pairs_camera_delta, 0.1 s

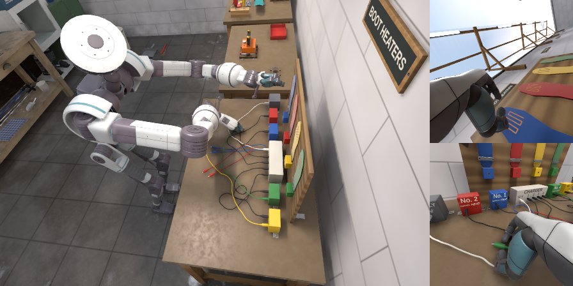R 148 -101 1506, 46 24 85, 67 53 -52, 10, tips 24 37 133, 26 80 135, 8 54 93. L 332 -293 1130, 82 25 -52, 53 2 85, 11, tips 24 -36 133, 26 -80 136, 9 -54 93. Base. Camera 1127, -11 -62 -78

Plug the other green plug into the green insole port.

R: position x=+1 y=+1 z=+2 grip=+1 thumb thumb_x=+0 thumb_y=-1 thumb_z=+1 index index_x=+0 index_y=+0 index_z=+0 middle middle_x=+0 middle_y=+0 middle_z=-1 | L: position x=+0 y=+0 z=+0 grip=+1 index index_x=+0 index_y=+0 index_z=+0 middle middle_x=+0 middle_y=+0 middle_z=+0 | base forward=+0 left=+0 turn_left=+0.0
